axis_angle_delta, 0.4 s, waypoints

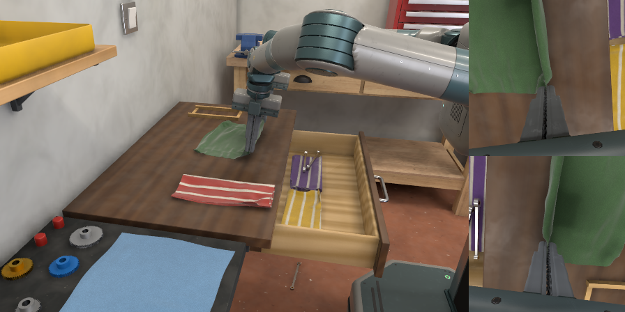R 658 -188 856, 12 5 -99, 99 -1 12, 3. L 660 53 856, 12 -5 -99, -99 0 -12, 2. Base. Camera 492 1058 1333, 19 -88 -45, -98 -21 1

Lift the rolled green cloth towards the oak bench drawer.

right position: -3.0 0.0 -1.9; rotation: 0.01 1.00 0.09 5.2; gripper: 0.0
left position: -3.0 0.0 -1.9; rotation: 0.03 1.00 -0.07 4.8; gripper: 0.2
base: 0.0 0.0 0.0
